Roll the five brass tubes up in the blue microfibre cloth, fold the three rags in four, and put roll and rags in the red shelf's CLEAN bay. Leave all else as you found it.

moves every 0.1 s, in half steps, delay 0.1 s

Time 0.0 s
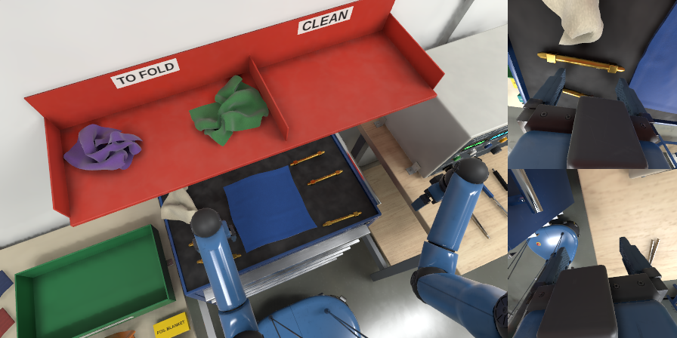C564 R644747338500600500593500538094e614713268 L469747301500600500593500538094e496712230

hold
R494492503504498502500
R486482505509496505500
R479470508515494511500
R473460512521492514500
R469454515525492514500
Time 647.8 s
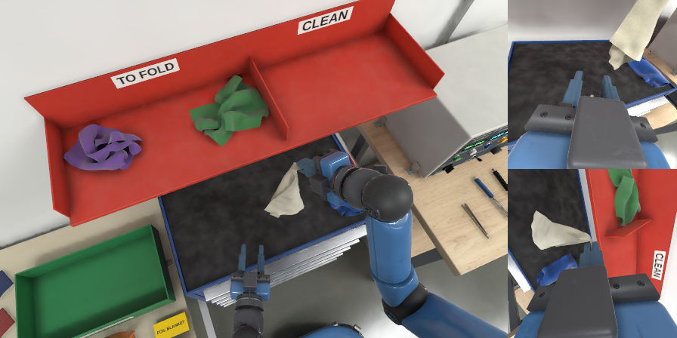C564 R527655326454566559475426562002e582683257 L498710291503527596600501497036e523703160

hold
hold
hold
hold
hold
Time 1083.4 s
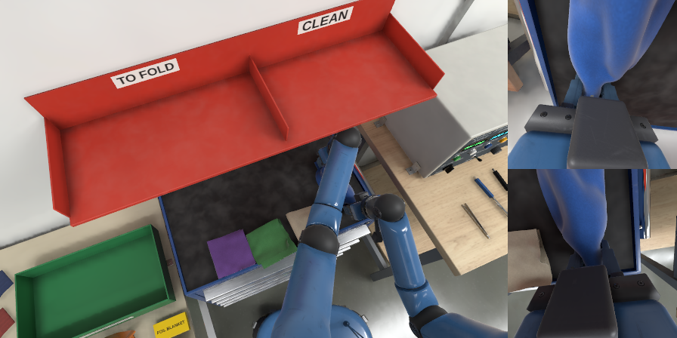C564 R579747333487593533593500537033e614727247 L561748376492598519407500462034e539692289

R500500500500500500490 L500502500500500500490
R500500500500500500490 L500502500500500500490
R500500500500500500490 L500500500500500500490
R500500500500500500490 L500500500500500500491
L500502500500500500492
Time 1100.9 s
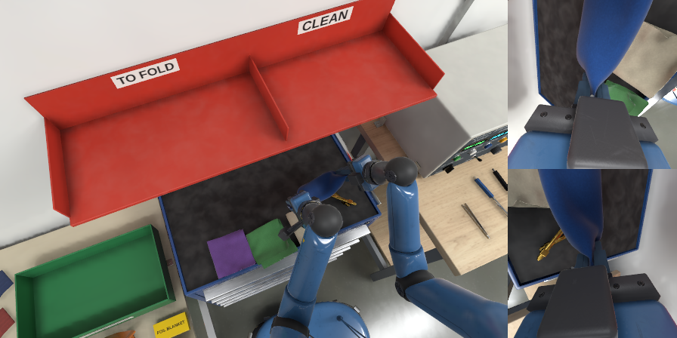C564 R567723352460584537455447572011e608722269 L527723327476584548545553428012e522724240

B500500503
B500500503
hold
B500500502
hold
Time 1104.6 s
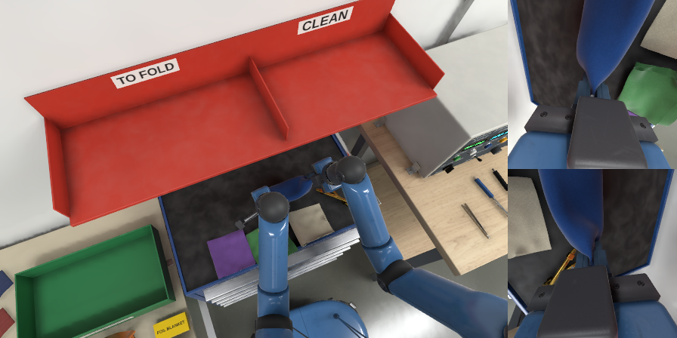C564 R545733353473591531459460582011e595719275 L502733332487592538541540418012e511722242

R486522503485506491500 L483522512485506493500
R488522503487504491500 L485522509485504493500
R488522501487506493500 L487522507486504495500
R488520501487506493500 L485520509488504495500
R490518503488504495500 L487518509488504495500
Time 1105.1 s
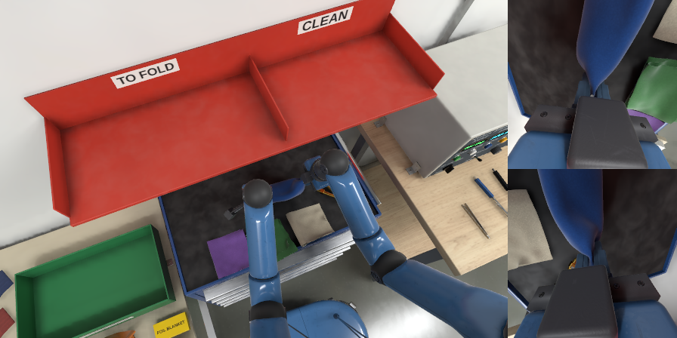C564 R541739354482596520461474589011e590716280 L498739335495597525539525411012e508718249

R492516505488502495500 L489516509490502495500
R495514509490502495500 L493514509491502495500
R495512509491500495500 L495512509492502497500
R495512509494500497500 L495510509492500497500
R495512507494502497500 L497510508492500497500
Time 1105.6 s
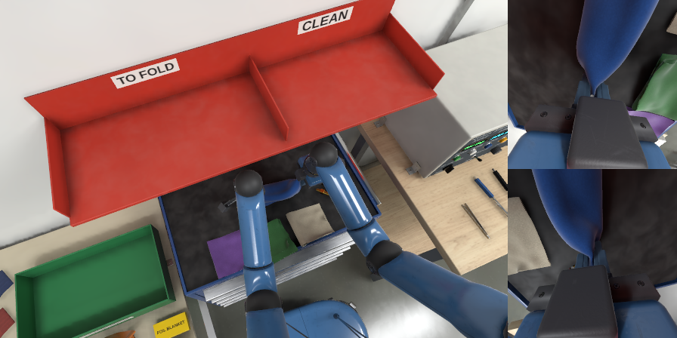C564 R539744356487599510462486591011e586711285 L495744338499599516537515408012e505715254

R497510506494502497500 L497510506492500497500
R497512506494500497500 L495510507494500499500
R497512508494500497500 L497508506494500499500
R497510506496500496500 L499506506496500498500
L498504504498500498500
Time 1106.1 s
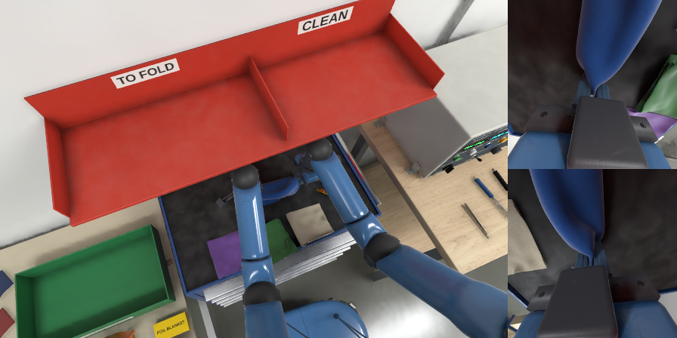C564 R538746358490599505462492592011e584707289 L494747339502600509538508408012e504712259

hold
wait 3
L500502502
L500502504
L500502504
hold
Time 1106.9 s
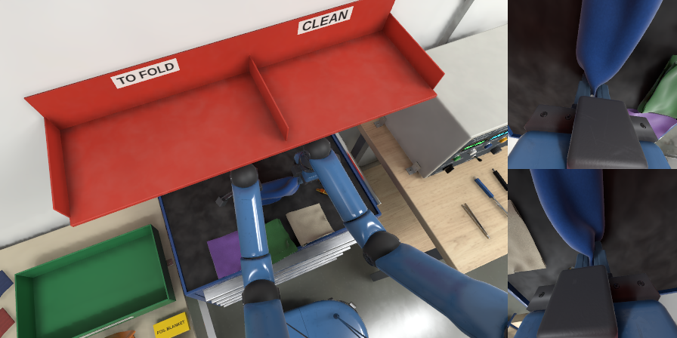C564 R537746358491599504462493592011e584707290 L493747340502600509538507408012e504711259

hold
R500500502
hold
hold
hold
L500500500
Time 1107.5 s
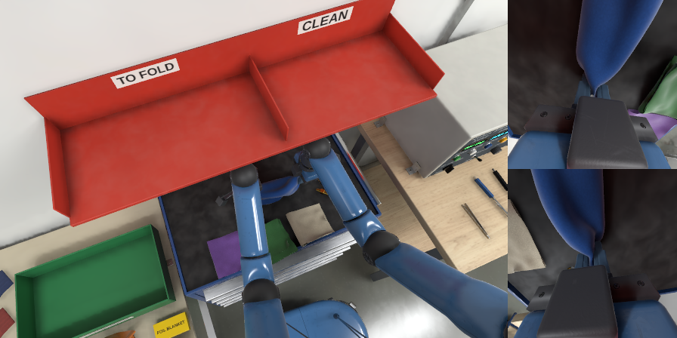C564 R537746358491600504462493592011e583707290 L493748340502600509538507408012e504711259

R500500500
hold
hold
hold
R500500500
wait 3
R500500500500500500529 L500500500500500500528
hold
hold
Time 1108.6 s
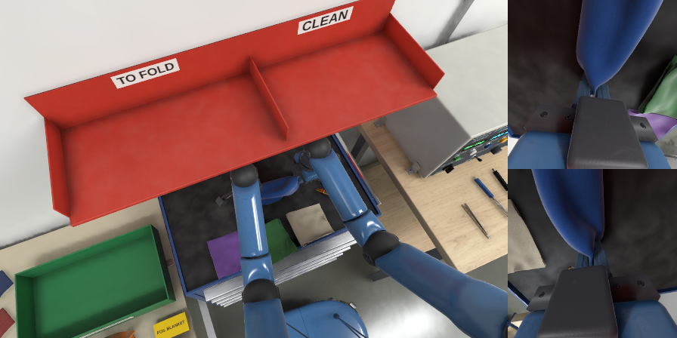C564 R537746358491599504462493592011e584707290 L493748340502600509538507408012e504711259

hold
hold
hold
hold
hold
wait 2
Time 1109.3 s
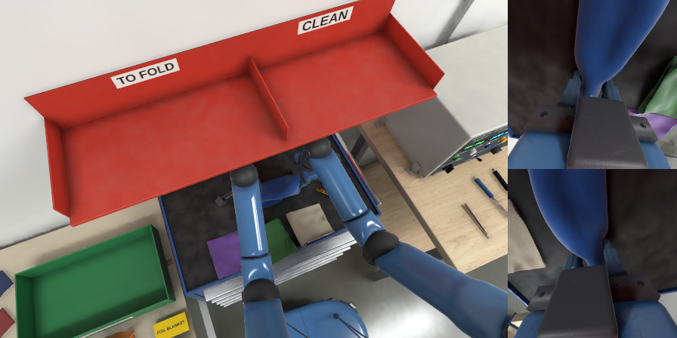C564 R537746358491600504462493592040e583707290 L493748340502600509538507408040e504711259

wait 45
L502498498
hold
L500500498
hold
R500500500500500500532 L500500500500500500532
hold
hold
hold
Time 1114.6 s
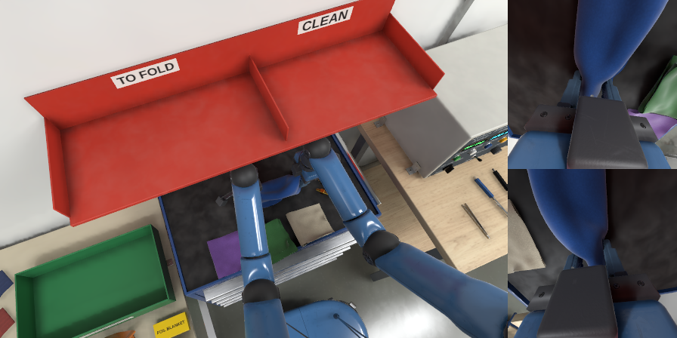C564 R537746358491600504462493592040e583707290 L494748340502600509538507408040e504711259

hold
hold
hold
hold
hold
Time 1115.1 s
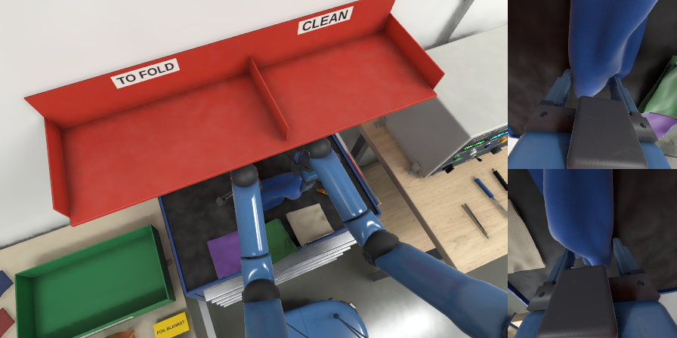C564 R537746358491600504462493592072e583707290 L494747340502600509538507408072e504711259

hold
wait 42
R506502501 L492496497
R514504505502502502500 L485494491502498500500
R523498508504502502500 L477490488506498501500
R529490509504502502500 L473486486506498501500
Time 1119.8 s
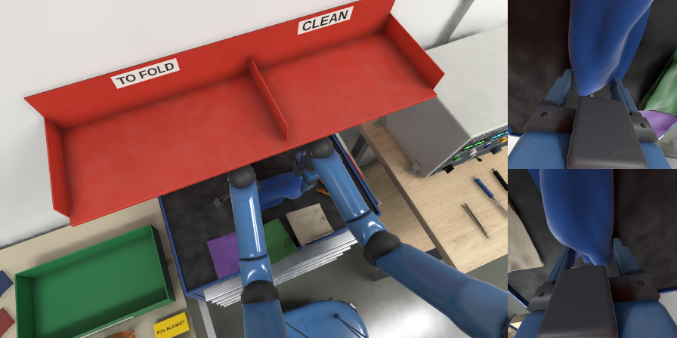C564 R540746359490599505463492593072e584707289 L491747339502600510538508408072e503712259

R531488509504502504500 L471486487506496499500
R529488511506502503500 L471488487506496499500
R525490510504504502500 L475490488504498502500
R519492506502502502500 L483492491504498502500
R510496503 L490496495
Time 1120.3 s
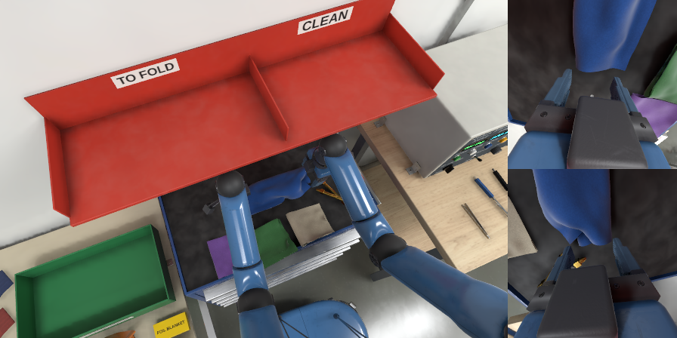C564 R547743362488599510466487593072e589710289 L484743336501599515541513410072e501714254

L496498498
hold
hold
R504496498502508502460 L500498496502494500460
R508494495504516504460 L499494492506486499460
R511492491507522505460 L499492486510478499460
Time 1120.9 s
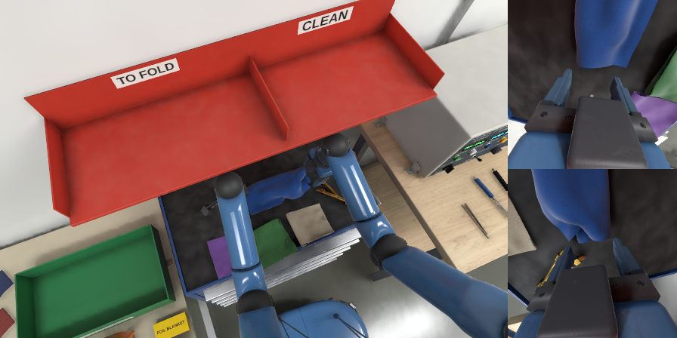C564 R548743362487599511468486594072e590711288 L483743335501599516543515411072e500715253

R513488487509526507500 L498490482510474499466
R513488487509528509470 L498490480510472499500
R513490489507530509500 L498488482512472499500
R515490489507530507500 L499490484512472499500
R515490489509528507500 L498490482512472499500
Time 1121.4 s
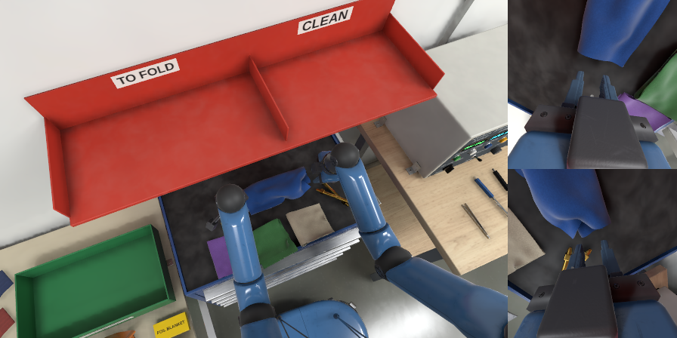C564 R552740359484596521493477597032e594716281 L482740330496596526563523426032e502719246

R515490489509528507500 L498490482512472499500
R515488489507528509500 L496490482512470499500
R515488489507528509500 L496490482512470499500
R513490489507530507500 L498490482510472499500
R507492487505528510500 L503492486510472497500
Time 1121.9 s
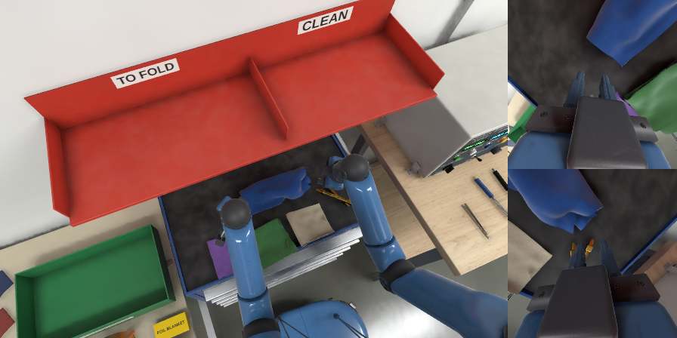C564 R556737356484593533522471593030e597720274 L482738326489593535581529449030e505723238

R501496490503528512500 L507496491509472493500
R497498490501528514500 L512498497511474489500
R493498489499528514500 L512498499511474489500
R489498489499526514500 L514498499509474489500
R489498489499526516500 L514498499509472487500
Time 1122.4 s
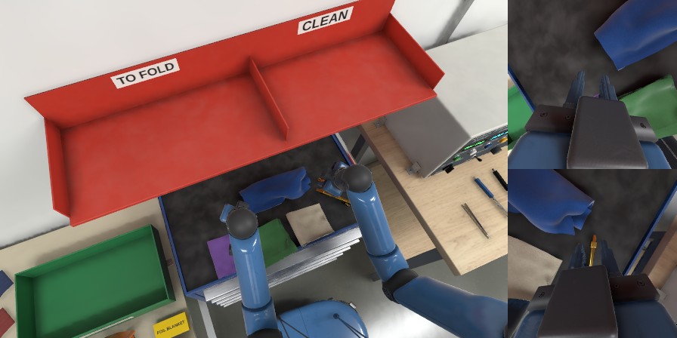C564 R556736353483590540550473582030e599723269 L484737323485590541593527476030e507725233

R491500489497528516500 L514498499509472487500
R491500489497528514500 L514498499509474489500
R491498491499526514500 L514498499509474489500
R491498491499526516500 L514498499511472489500
R491498489499528516500 L514498499511472489500
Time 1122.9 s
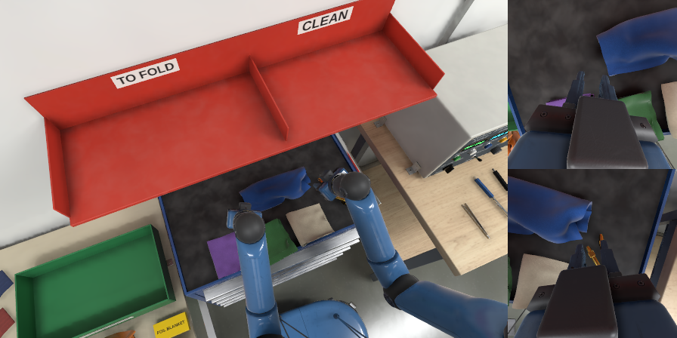C564 R553736350481588543573483566030e599724265 L488736323484588544599517503030e508726230

R491498489499528514500 L514498497509474487500
R491498489499526514500 L514498499509474487500
R491500489499526514500 L514498499509474489500
R493500493499522512500 L510498499509478491500
R495498494499516510500 L506498499507484493500
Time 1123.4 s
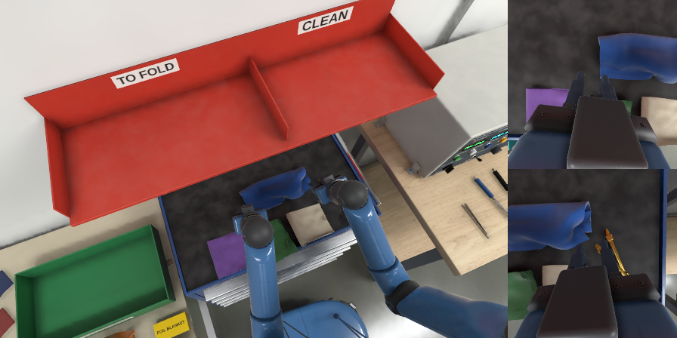C564 R551736347481586548589496544030e600725261 L491736323481586548595504530030e510727227

L504498500504492496500
hold
R500500500500500500500
L500500500
R502500500 L502500500
R510498499500494496500 L512502505498500500500
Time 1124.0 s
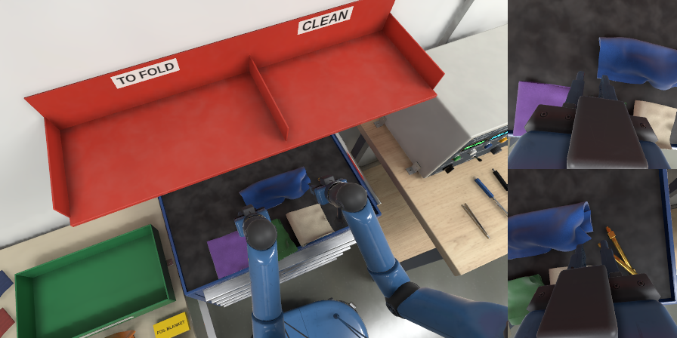C564 R550735346480585549593500538030e600725260 L492735323480585550593500537030e510727226

R518496498499488492500 L523506510
R526496500499482490500 L533510515498500500500
R534494501497478486500 L542512520498500500500
R536492501497478484500 L544510524498500498500
R536492499499478486500 L544510522496500498500
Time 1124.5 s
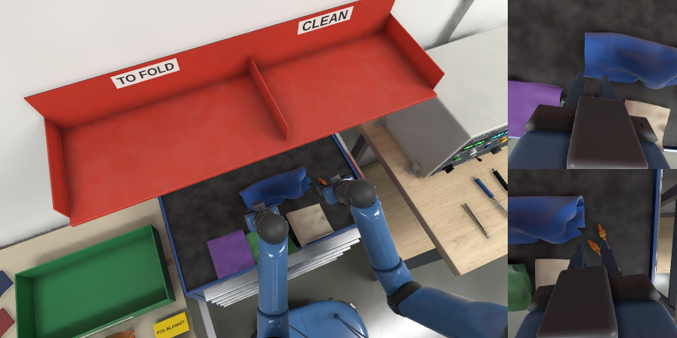C564 R557734346481588544585492551030e601725261 L501738327480586548593500537030e512726228

R532496497497476486500 L540512521
R528498498495476486500 L536510519498500498500
R520500496495476490500 L526510516496500498500
R513502493493474493500 L517510513
R509504491490474495500 L513510511498500498500
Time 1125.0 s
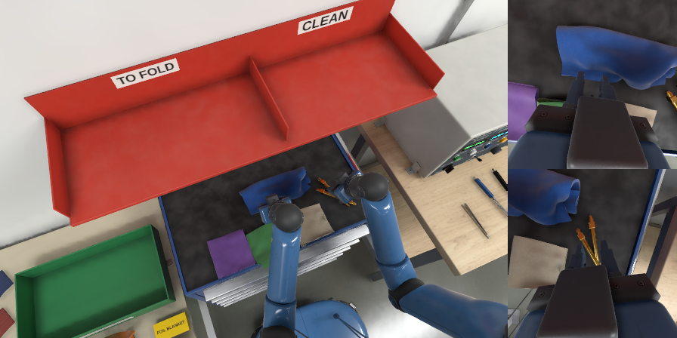C564 R564734345482591537570485570030e603725264 L510741332481587545593501538030e515725234

R507504491490474495500 L513512511498500498500
R507506491490474495500 L513510511496500498500
R507506491491476495500 L511510511496500498500
R507504493493480495500 L509508509
R506502495494486497500 L507506505
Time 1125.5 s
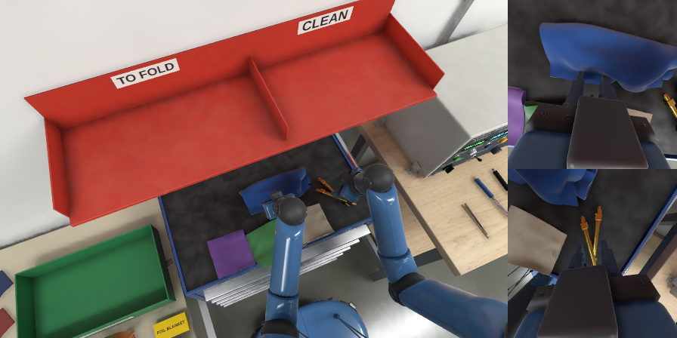C564 R566735343479595524550489586030e603724267 L513744336482589542593501538030e516723238

R504500498496492498500 L504502504500500498500
R500500498
hold
hold
L500502498
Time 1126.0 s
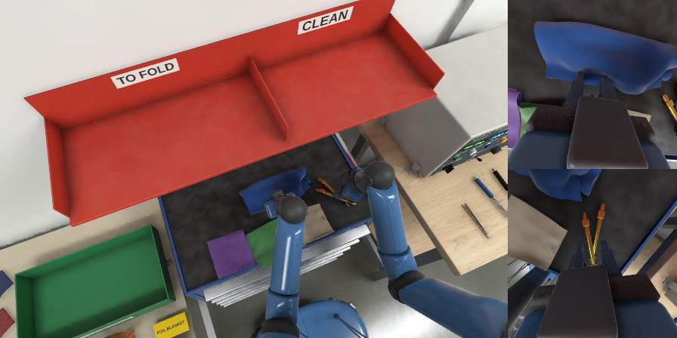C564 R567736343479596520545491589030e603723269 L514745336483589542593500538030e516723238

L500506498
L498508500
L498508500
hold
hold
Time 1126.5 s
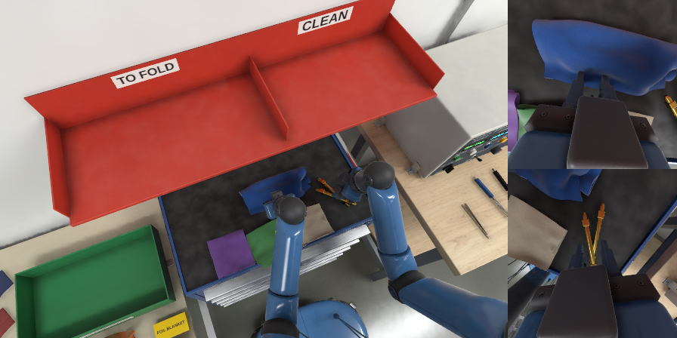C564 R567736343479596520545491589030e603723269 L514747336483589542593500538030e516723238

hold
L500500500
L500502500
L500504502
L500504502
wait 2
L498504502500500500497
hold
L500504500
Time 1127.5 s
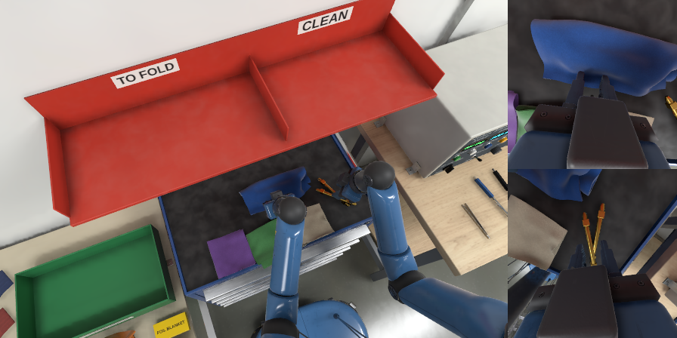C564 R567736343479596520545491589030e603723269 L514747337483589542593500538030e516723238

hold
L500504500500500500497
L500506500
L498506500500500500497
hold
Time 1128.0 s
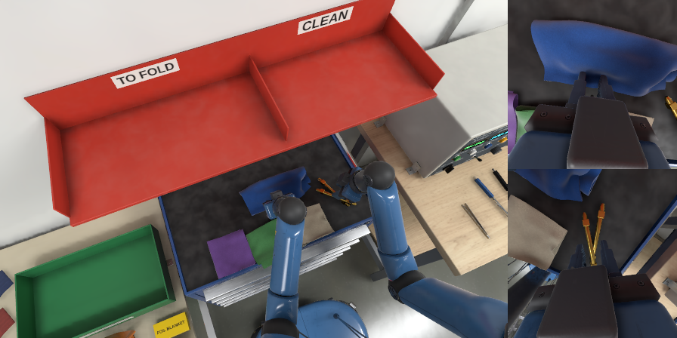C564 R567736343479596520545491589030e603723269 L514747337483589542593500538025e516723238

L500506500498500500497
hold
L498506500498500500497
hold
L500506500500500500497
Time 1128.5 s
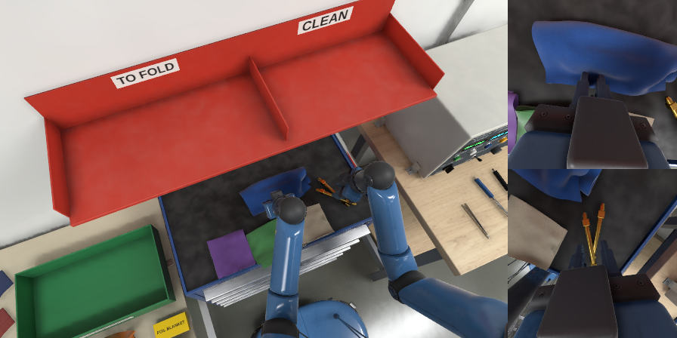C564 R567736343479596520545491589030e603723269 L514747337483589542593500538017e516723238

hold
L498506500500500500497
hold
L500508500498500500497
hold
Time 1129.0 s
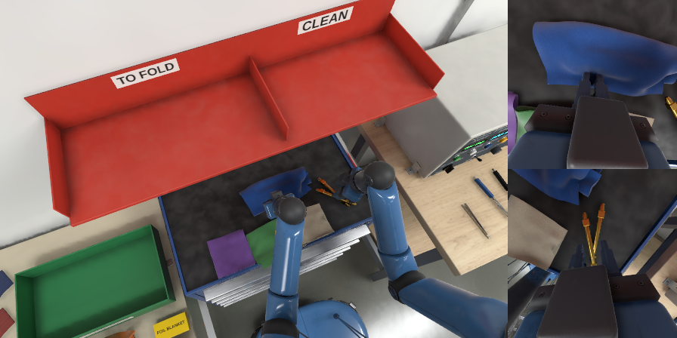C564 R567735343479596520545491589030e603723269 L514747337483589542593500538012e516723238

L500506500500500500497
hold
L498508500
hold
L500508500498500500500
hold
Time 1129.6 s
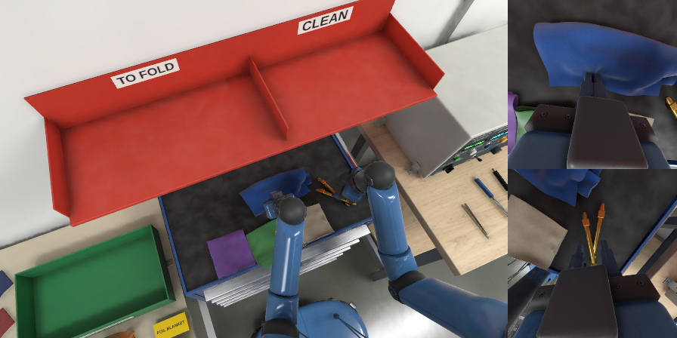C564 R567735343479596520545491589030e603723269 L514747337483589543593500538005e516723238

hold
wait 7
L500492500500502500504
L502476502504502502500
L505464508508500503500
L505458510512500505500
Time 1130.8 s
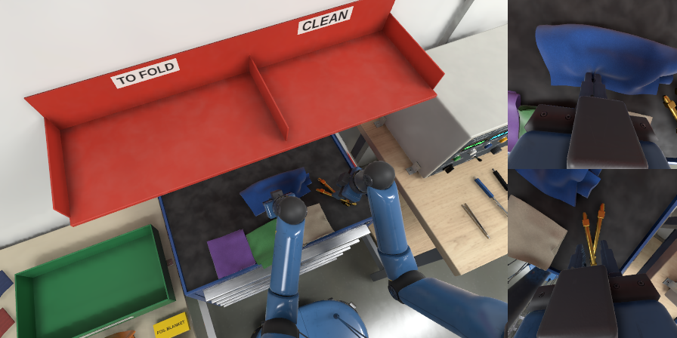C564 R567736343479596520545491589030e603723269 L514745337483588544593500537005e516723238

L501456516515500507500
L500458522515500507500
L499460528517500507500
L497464530515500507500
L495468533512500505500
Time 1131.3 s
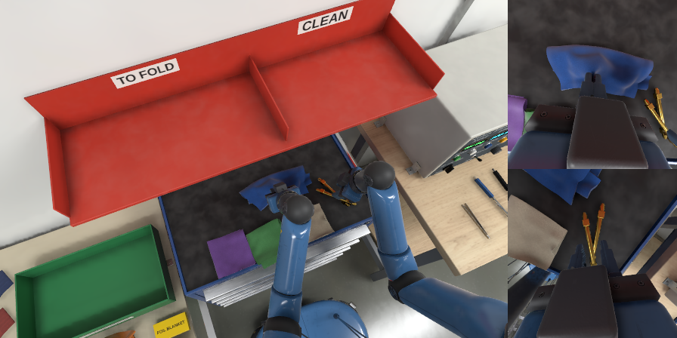C564 R567735343479596520545491589030e603723269 L514733342478581555593500537004e517722240

L495472535512500503500
L493474537512500505500
L491476537510500505500
L491482539
L489490539
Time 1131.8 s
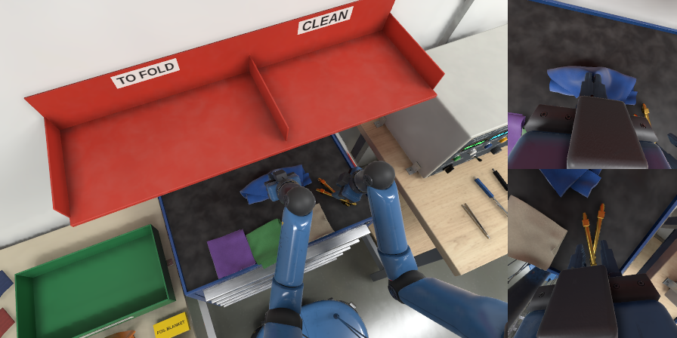C564 R567736343479596520545491589030e603723269 L513725352474573563593501538004e518720245

L487494539
L487496539
L489496533
L492496523502500500500
L497496512
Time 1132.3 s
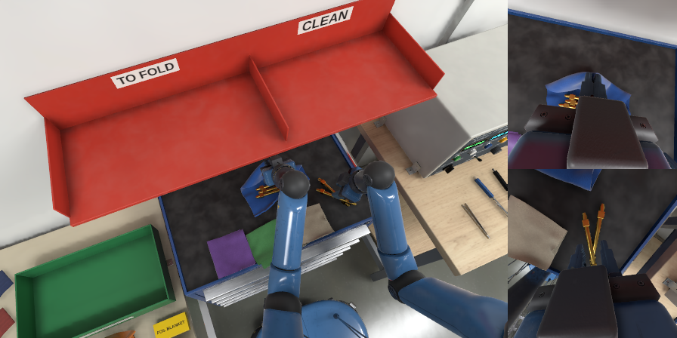C564 R567736343479596520545491589030e603723269 L509724363474573563593501538004e517715254

hold
L500500498
hold
hold
hold
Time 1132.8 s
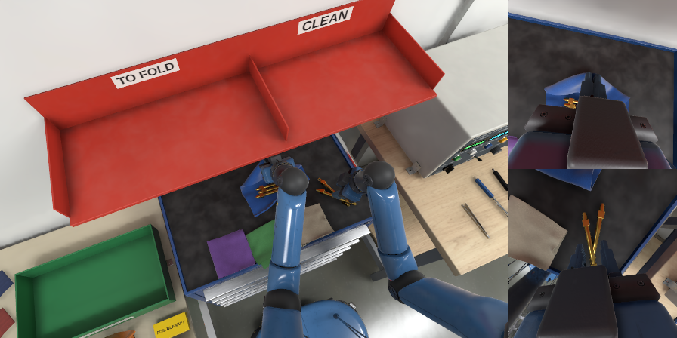C564 R567736343479596520545491589030e603723269 L509724364474572564593500538004e517715255

hold
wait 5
L495502512498500498500
L492504527496500498500
L487504539494500497500
L484508546492500497500
